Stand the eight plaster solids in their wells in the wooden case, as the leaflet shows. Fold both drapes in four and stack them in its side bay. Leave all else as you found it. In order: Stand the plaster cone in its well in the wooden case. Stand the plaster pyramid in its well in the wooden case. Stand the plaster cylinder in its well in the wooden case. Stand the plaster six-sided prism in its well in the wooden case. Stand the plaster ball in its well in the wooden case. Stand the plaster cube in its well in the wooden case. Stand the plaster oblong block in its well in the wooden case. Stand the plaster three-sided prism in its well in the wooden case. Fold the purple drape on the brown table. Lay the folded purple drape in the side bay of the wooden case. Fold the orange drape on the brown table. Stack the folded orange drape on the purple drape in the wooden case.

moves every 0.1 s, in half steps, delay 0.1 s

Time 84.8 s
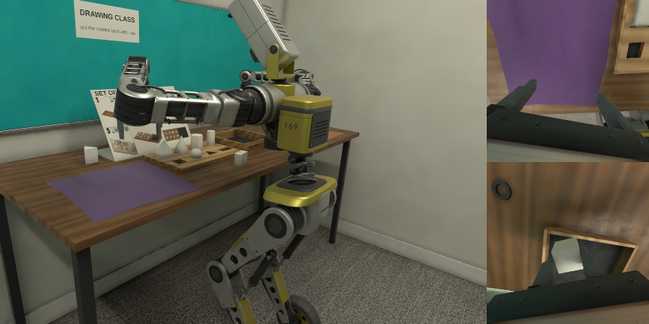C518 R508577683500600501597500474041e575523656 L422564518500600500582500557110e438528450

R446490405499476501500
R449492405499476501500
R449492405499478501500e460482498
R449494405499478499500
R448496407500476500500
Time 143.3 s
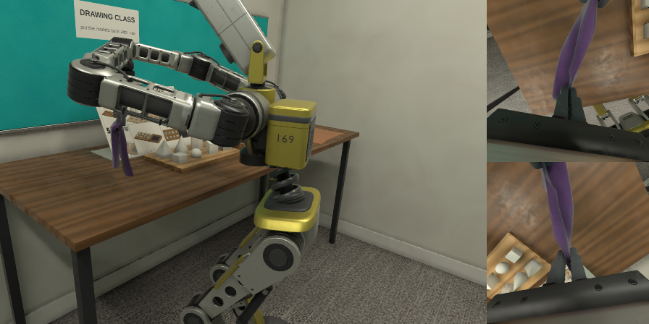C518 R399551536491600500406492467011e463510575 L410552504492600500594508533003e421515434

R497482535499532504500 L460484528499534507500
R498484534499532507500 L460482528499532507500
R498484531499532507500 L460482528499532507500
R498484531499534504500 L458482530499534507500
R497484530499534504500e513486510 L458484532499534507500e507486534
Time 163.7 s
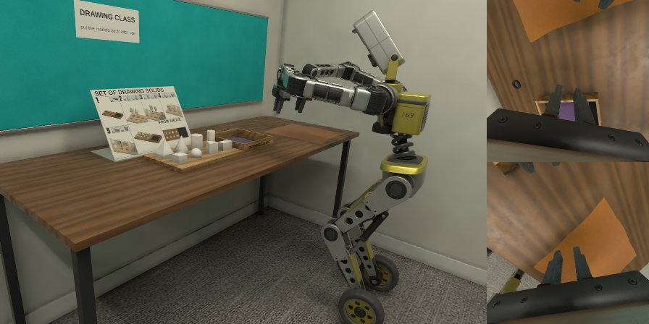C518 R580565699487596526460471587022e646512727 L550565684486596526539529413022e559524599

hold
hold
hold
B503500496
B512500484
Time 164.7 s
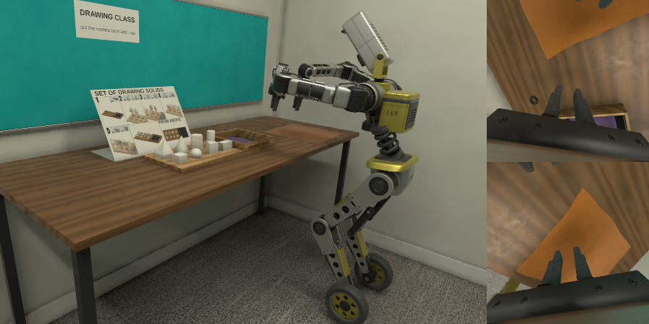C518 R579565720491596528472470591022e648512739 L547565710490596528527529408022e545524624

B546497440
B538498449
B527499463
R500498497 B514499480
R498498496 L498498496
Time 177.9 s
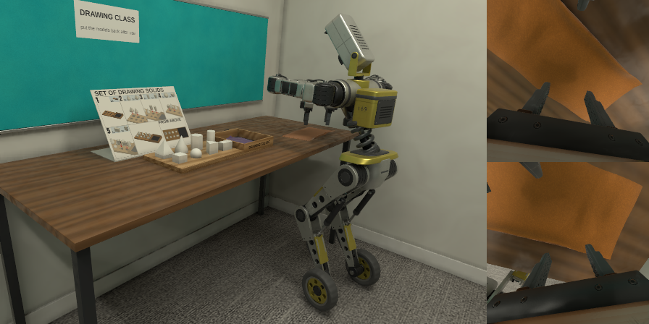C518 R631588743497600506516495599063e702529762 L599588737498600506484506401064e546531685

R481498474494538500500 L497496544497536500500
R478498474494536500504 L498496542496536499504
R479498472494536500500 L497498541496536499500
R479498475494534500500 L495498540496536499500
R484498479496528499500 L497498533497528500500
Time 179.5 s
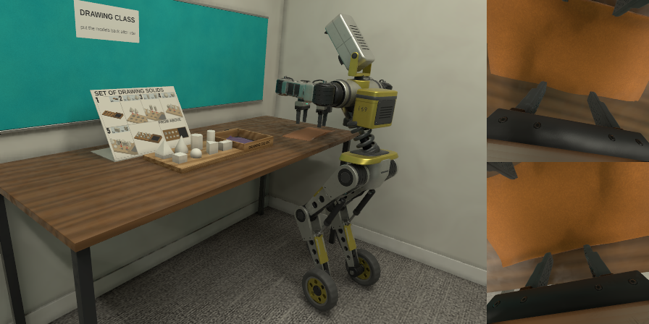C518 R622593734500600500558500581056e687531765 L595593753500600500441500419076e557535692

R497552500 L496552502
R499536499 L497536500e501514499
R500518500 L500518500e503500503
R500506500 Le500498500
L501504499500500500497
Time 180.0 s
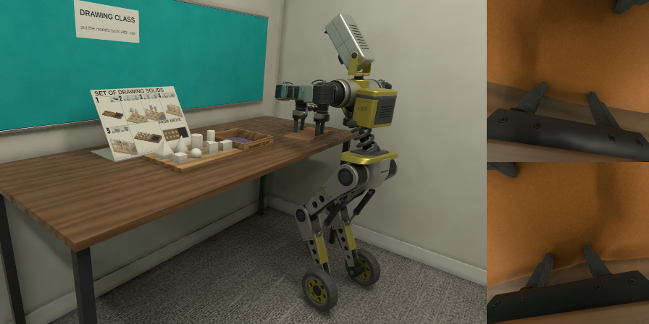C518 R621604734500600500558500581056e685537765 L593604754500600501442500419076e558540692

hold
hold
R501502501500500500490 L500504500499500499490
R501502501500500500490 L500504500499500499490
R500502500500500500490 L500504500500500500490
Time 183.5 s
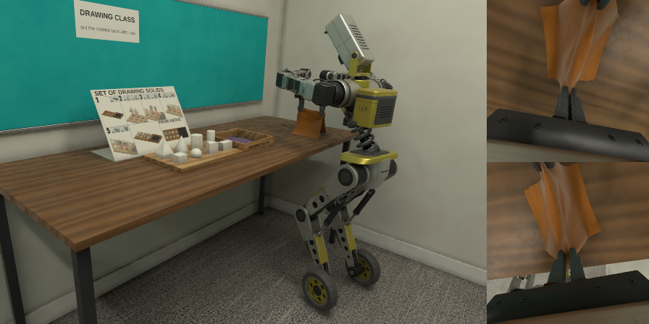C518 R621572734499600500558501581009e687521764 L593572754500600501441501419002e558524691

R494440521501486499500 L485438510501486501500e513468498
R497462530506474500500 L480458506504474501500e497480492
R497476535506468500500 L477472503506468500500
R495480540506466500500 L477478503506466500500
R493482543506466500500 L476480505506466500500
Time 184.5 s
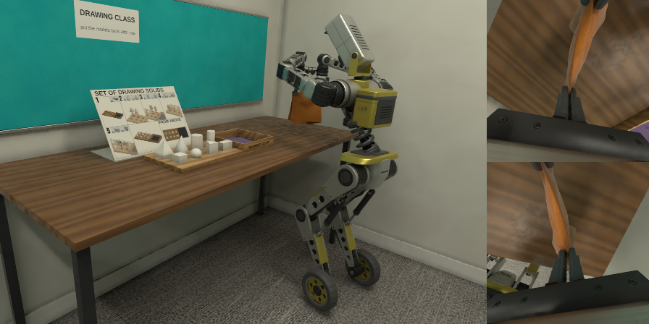C518 R616553753498600507513493599006e686516762 L583551757498600508487508401002e557513688

R482484549507464501500 L482484508506466500500
R480486550507464501500 L483486509506466500500
R479484549506466500500 L485486508506464500500e503484494
R479484549506466500500 L487484507507464501500
R477482547508464500500 L487484507506466503500
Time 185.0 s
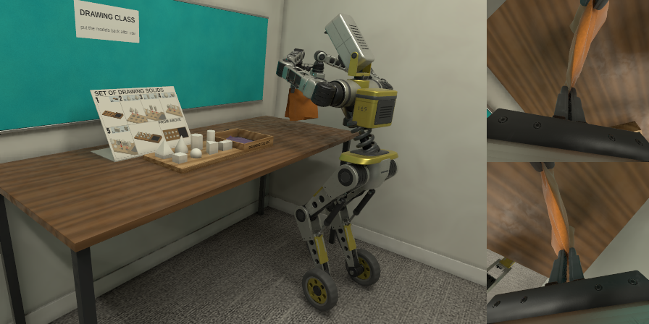C518 R611548766495599511480488597006e683515762 L579547760494599513520513403002e557510687

R476484546508466500500 L489486509506466500500
R473484546507466501500 L489486509506466500500
R473484543507466501500 L490486510506468500500
R478486535506474500500 L493490507504474501500
R485490524503482500500 L496494504503482500500
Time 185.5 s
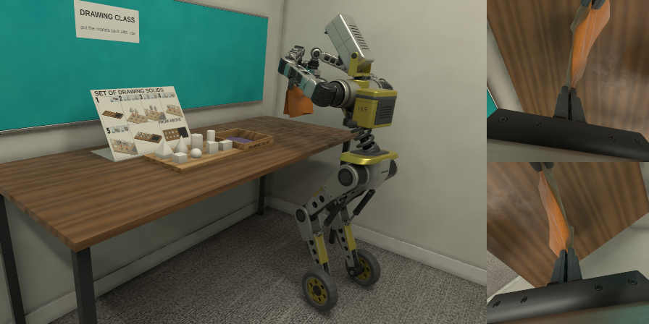C518 R604544779490598515450482585002e677514762 L575543762489598515549519415002e559508687

R493494513501490501500 L497496503503490500500
hold
hold
hold
hold
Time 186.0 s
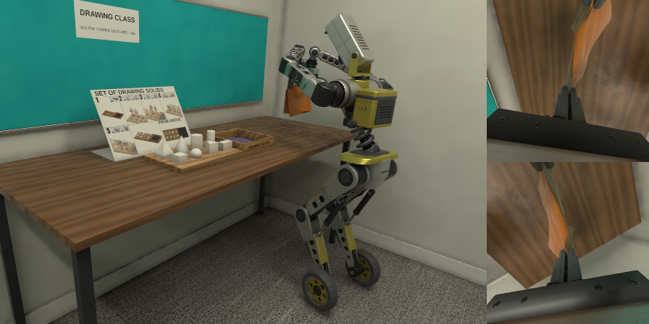C518 R602542782488598515443481580002e675514762 L575542763488598516557520420002e560507688

B499500501
B494500506
B483500518
R500498497 B470499534
L500496494 B458498548
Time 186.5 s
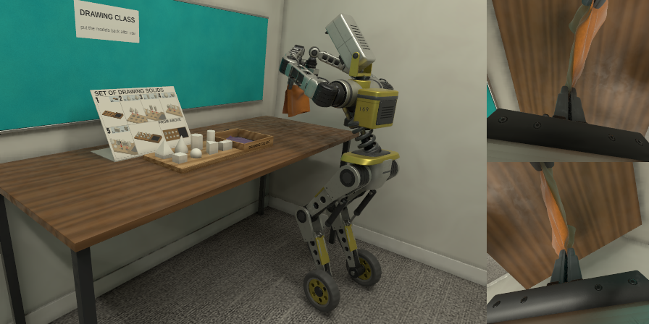C518 R601543779488598514441481579002e674514760 L574542759487598516559520421002e561507683

R498498496 B449497558
L500498497 B442497564
B439496568
B439496568
L500500500 B443497564
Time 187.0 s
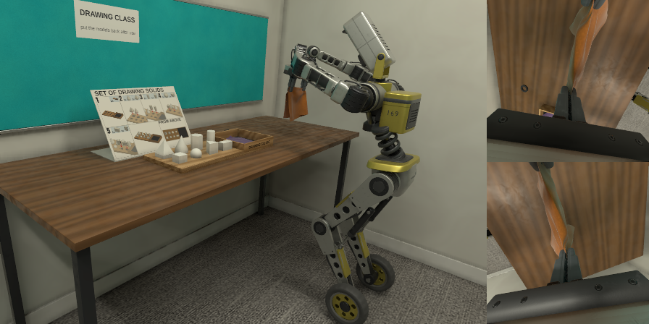C518 R591542744485598512425481564002e667514742 L570542719484598513574520436002e574507643

L500502500497498500500 B451497556
L499502501 B460498546
B472499533
L500500503 B485500517
R499502504
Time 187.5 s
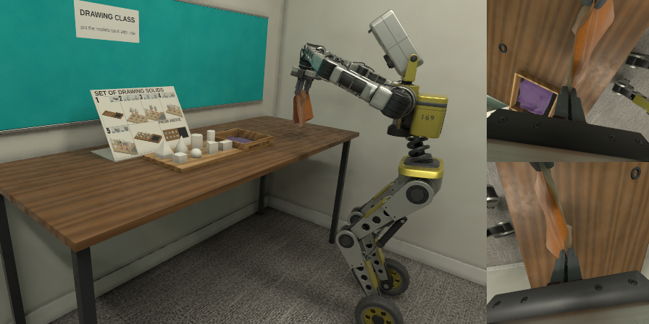C518 R590542713483598509414481548002e665514726 L574542684482598509586520452002e593507610

R500502506500500500500 L500502506
L500502503
hold
hold
hold
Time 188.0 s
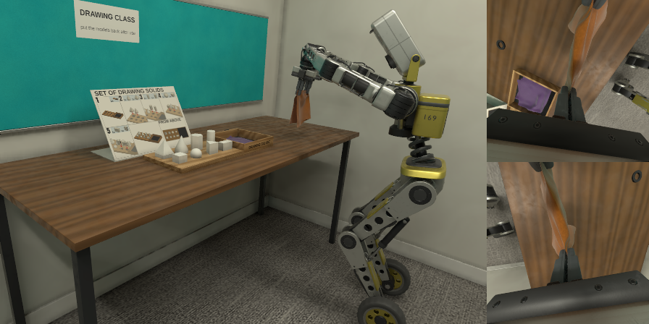C518 R590542713483598509414481547002e665514725 L574542683482598508586520453002e594507610

hold
hold
B502500501
B510500509
B522500521
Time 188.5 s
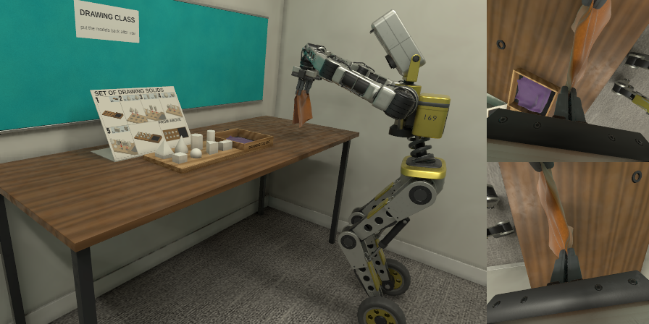C518 R590542712483598509414481547002e665514726 L574542683482598508586520453002e594507610

B536501533
R494502500 B547502543
R496502499 L496502499 B555503551
B560503556
B561503556
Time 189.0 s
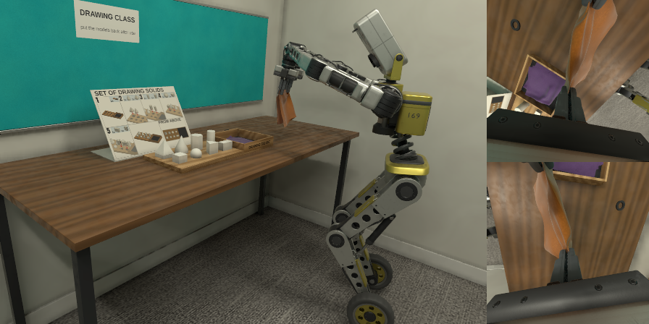C518 R559542707482598506408481535002e631514730 L547542676481598506592520465002e576507606

B558503554
B551502548
B541502539
B530501528
B517500516
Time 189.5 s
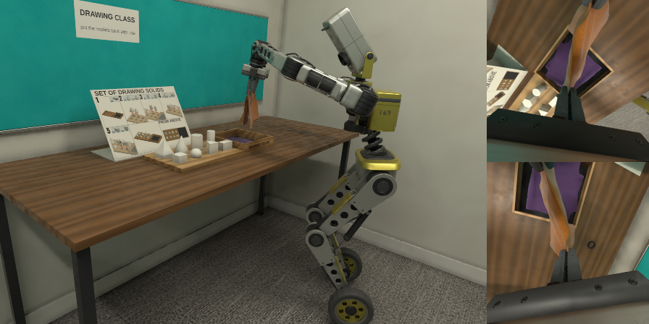C518 R515543693481598503403481517002e582514729 L509542660481598502597520483002e552507597

R503498503 L503498503
hold
hold
hold
hold
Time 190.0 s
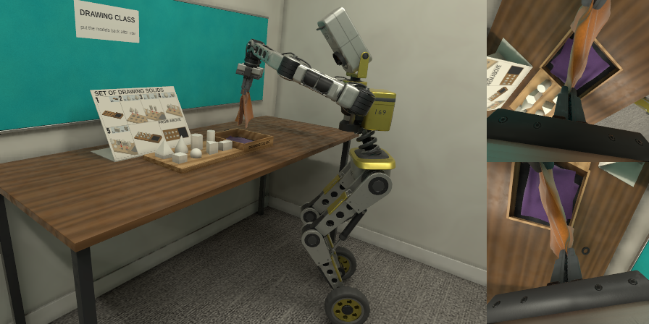C518 R510542690481598502403481515002e575514728 L505542657480598501597520486002e549507595

hold
hold
hold
hold
hold
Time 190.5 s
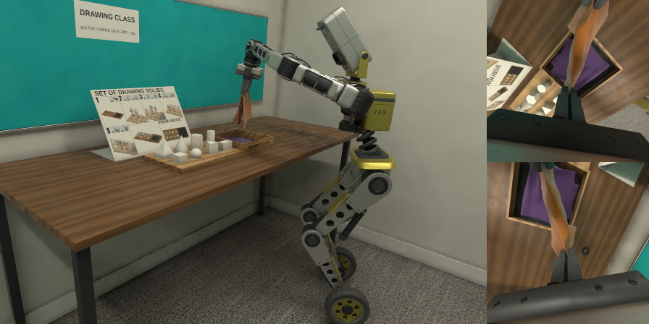C518 R509542690481598502403481515002e575514728 L505542657480598502597520486002e549507595

hold
hold
hold
hold
hold
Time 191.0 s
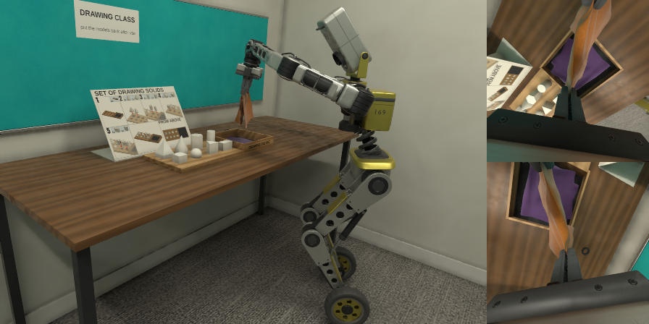C518 R509542690481598502403481515002e575514728 L505542657480598502597520486002e548507595

hold
hold
hold
hold
hold
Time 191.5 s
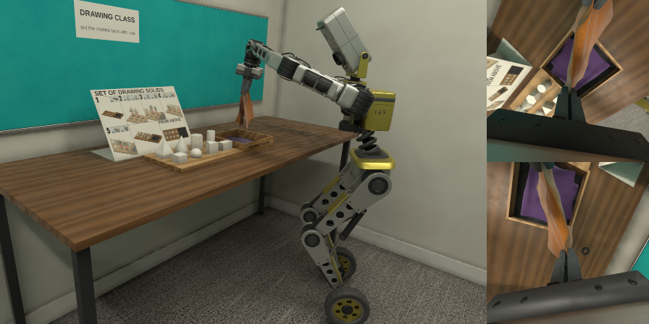C518 R509542690481598502403481515002e575514728 L505542657480598502597520486002e548507595

hold
R490502502503506506500 L484504502503506506500
R480504503506512514500 L468508505506512514500
R473506502509516520500 L452512507509516520500
R469508504509520522500 L444512510509520522500
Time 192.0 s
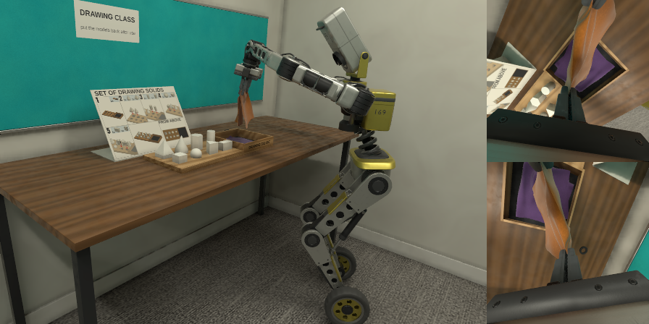C518 R507543691476597506405476518002e575514728 L501543658476597505595525482002e548508594

R465510502511522524500 L440512512511522524500
R463510504511522524500 L438512513512522525500
R465510502511522524500 L438512513512522525500
R465510502512522525500 L441510513512522525500
R465512502512522525500 L441510513512522525500e491518483
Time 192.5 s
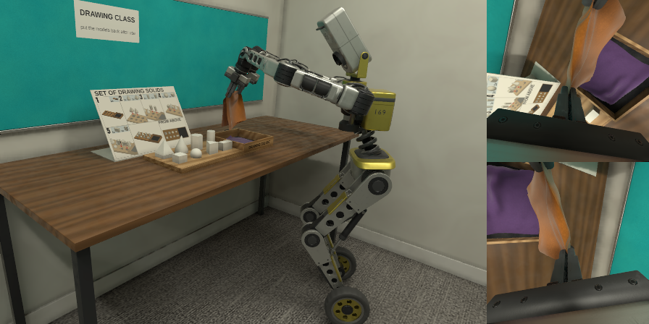C518 R498545692459588521418454533002e573515726 L485546661458588520582547468002e545514590

R465512500511522524500 L441510513512522525500
R465512500511522524500 L441508516512522525500
R465512500511520524500 L444508516511522524500
R472512501508516518500 L456506511509518520500
R482508502505512513500 L471504508506512514500
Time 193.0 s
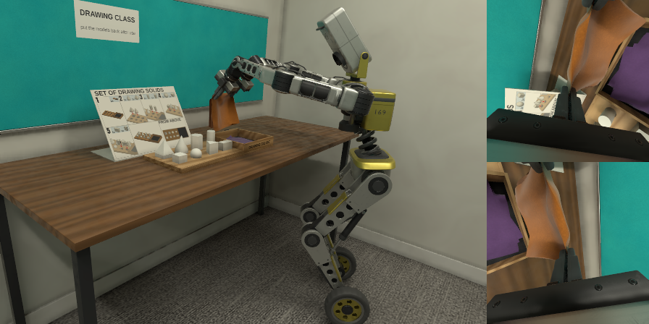C518 R488549692446574540439433542002e569516720 L469549665446574539561567458002e543520587

R492502500503506508500 L485500505
R497504500 L496502502
R500522500e500504503 L500520500
R500542500e499512504 L500544500
R506554497498500496500e497520503 L506556497499500499500
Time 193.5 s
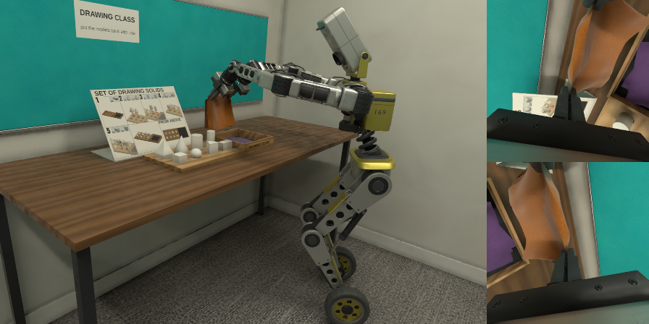C518 R486552692444570545446428543002e567518718 L465551666443570544555572457002e542523587

R515556490496500493500e497522503 L515556487496500496500
R530550476491500489500 L529548475493500490500
R541544465488500486500 L541542465488500486500
R547540462487500485500 L547540462485500483500
R548538460485500483500 L548540460485500481500e498496470
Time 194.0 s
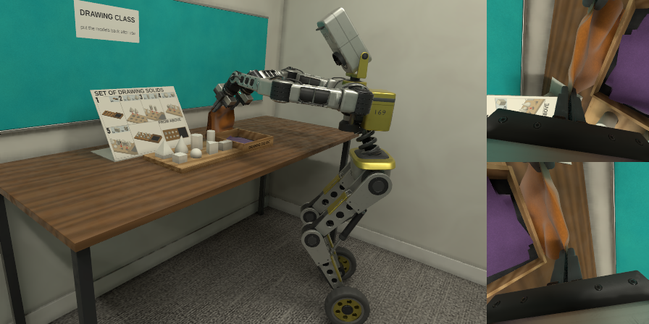C518 R491565687449576540440435547002e567523719 L471565661448575540559566453002e541528580

R547538462487500482500 L547540462487500482500e499496469
R546542463488500483500 L546540463487502485500
R541544465488500486500 L544544465488500486500
R540544466488500486500 L540546466490500485500
R542544468488500486500 L539544468490500485500
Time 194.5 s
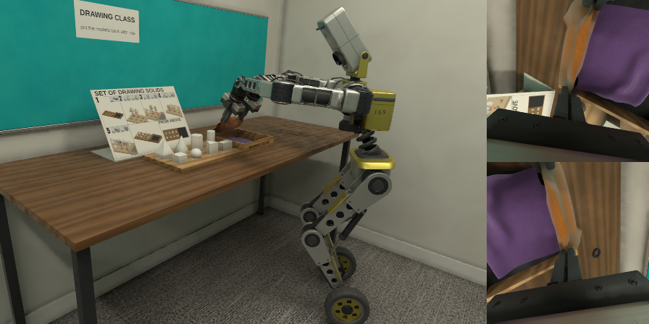C518 R504577677461587531432450554002e566528719 L483576651460586530568550446002e541529571

R540546466490500488500 L540544466488500486500
R539546468490500488500 L542544468490500488500
R540544466490500488500 L540546466490500488500
R539540468490500488500 L539544468490500488500
R536538471491500489500e497516494 L536538471491500489500e501502482
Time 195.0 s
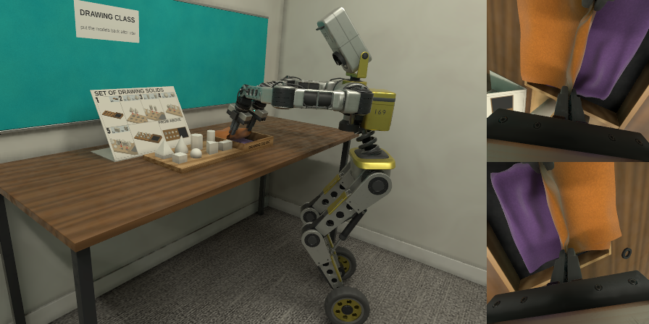C518 R515589668472594522427465559002e566535719 L494589642471593521573536442002e541533565

R532532475 L532532475e502504477
R529526478 L528526477e503506473
R525524479 L525522479
R522520482500500500519 L522518482499502499520
R512512490 L514512488499500499500
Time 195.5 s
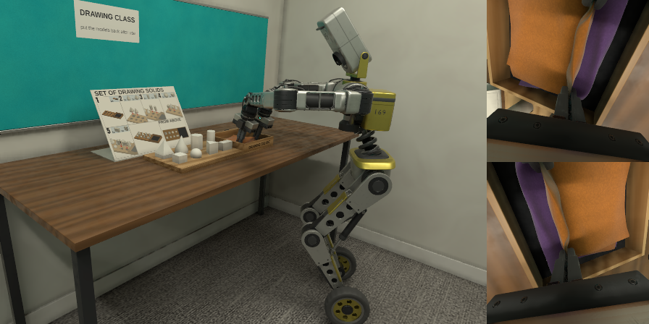C518 R524597661476595518425470560002e565539717 L503597635475595518575531441002e542534559

hold
R500500500
R503498500 L500498500
R508486494 L508488494
R514474488 L514474488
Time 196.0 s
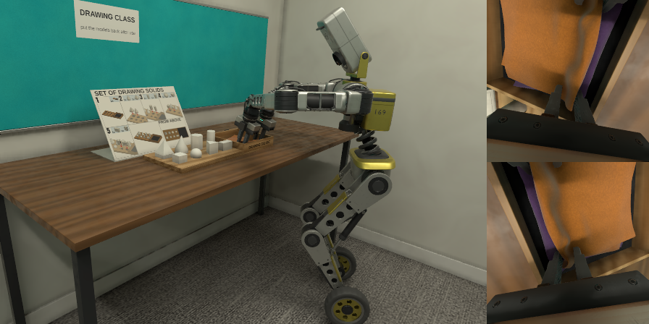C518 R525599660476595518426470560021e565540716 L505598634476595517575530441022e543535557

R510460490 L511460491
R501456501 L500456503
R485472522 L485470522
R473494538 L473494538
R478520532 L478520532
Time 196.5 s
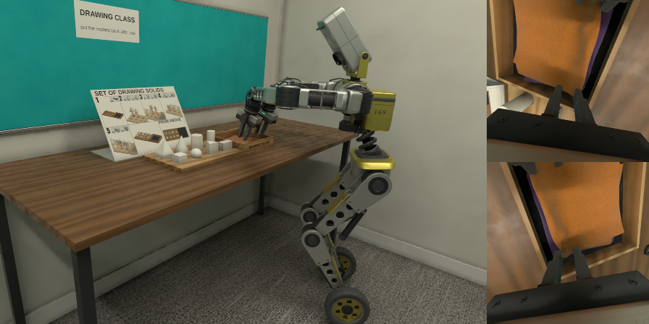C518 R526590660476595518426470560021e565536717 L505590634476595518575530441022e543531557

R488540516 L491538516
R494542503 L496544504
R500532500 L499532501
R500500500500500500500 L500502500
R500466500 L500466500
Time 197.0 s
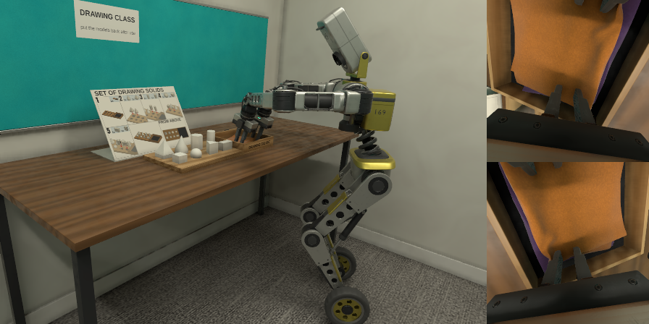C518 R523598664477596518426470560021e566540719 L502598638476596517575530441022e542535562

R500440500e499464501 L500440500e501466496
R500428500e499458501 L500428500e501460499
R500424500e500460500 L500424500e504458496
R500430500 L500428500
R500444500 L500444500
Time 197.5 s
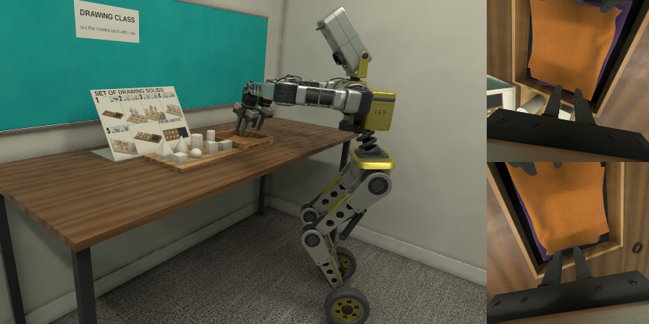C518 R523583664477596518426471560021e566532720 L502583638476595518575530441022e542527562

R501460501500500500509 L501460499500500500507
R507472510498498496500 L508472491500492497500
R513474518497498494511 L518474484498482493513
R518474525496498493500 L528472477498472490500
R521472528496496493514 L535468472498468490512
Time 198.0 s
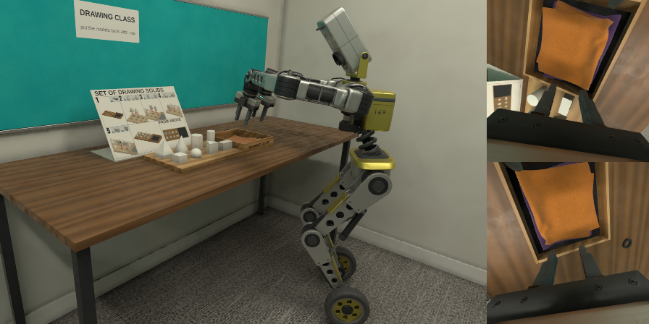C518 R524571666479596517424473559040e567527721 L504571636477596516579528446042e543522561

R522466532494496492500 L536464471497466489500
R525462535493496490514e528476535 L536464471498466487513
R527460536493496490500e534468537 L536464471498466487500
R528460537494496489514e535462533 L537464469497466489512
R528458537494496489500e533468529 L539464471497464489500
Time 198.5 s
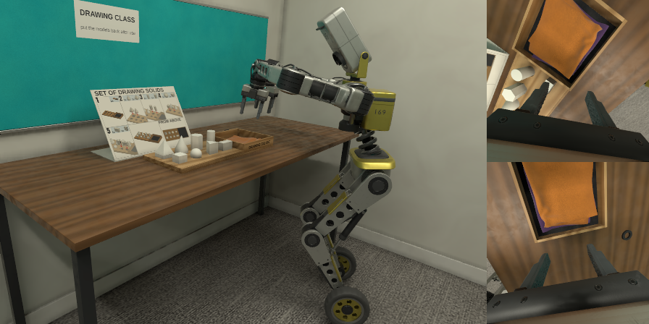C518 R531562675486598510420483558068e574522730 L514562629483598508595518473067e545516556

R527458536493496490513e532480527 L537462472498464487513
R527460536493496490500e533478526 L536464471498466487500
R525462535494496489509e533476523 L536464471498466487512
R524466530495498490500e527480518 L537464472498466487500
R519474523496498493500e523484513 L535466475497470489500
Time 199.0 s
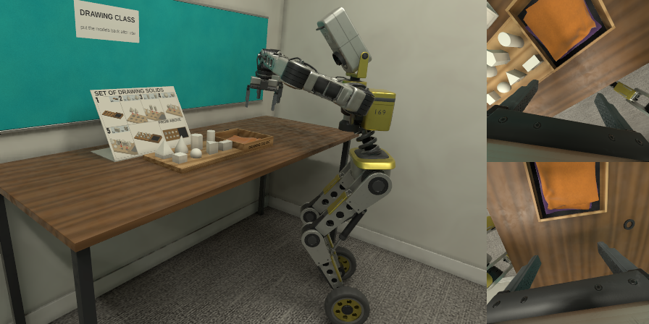C518 R538551685495600503417494555104e584515738 L524551621493600502600507506104e548510551

R509486514 L521478484498482493500
hold
hold
R500500500
R501498501500500500506 L501500501500498500506
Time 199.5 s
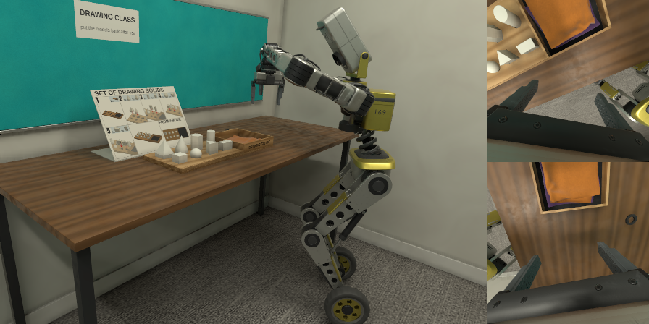C518 R540547688498600501416498555104e587513740 L529547617498600501598502521104e550508549

R506492505499498499500 L507494496499494499500
R509488511498498496500e511490505 L512488490498490496500
R507490510e510488504 L510490493500492497500
R503496503499500499500
L500500500
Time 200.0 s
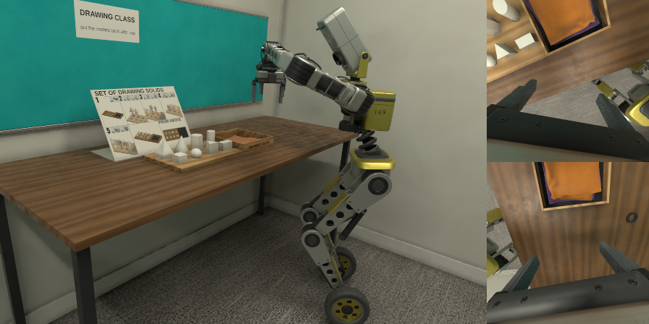C518 R542545690500600500416500554110e589511741 L531545616500600500597500526110e550507548

hold
hold
hold
hold
hold
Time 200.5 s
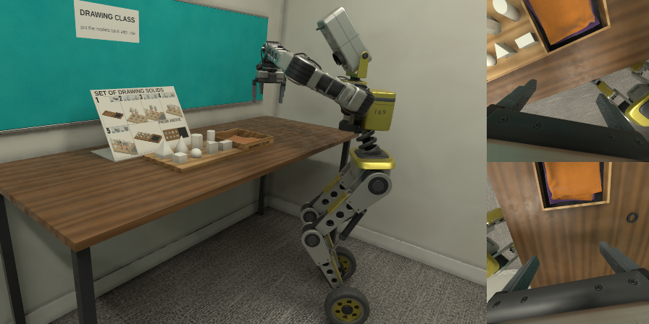C518 R542545690500600500416500554110e589511741 L531545616500600500597500526110e550507548

hold
hold
hold
hold
hold
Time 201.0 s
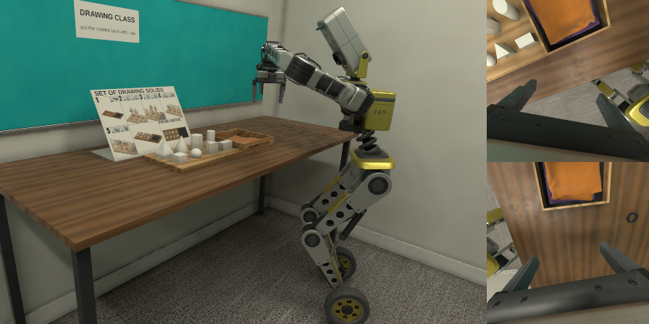C518 R542545690500600500416500554110e589511741 L531545616500600500597500526110e550507548

done
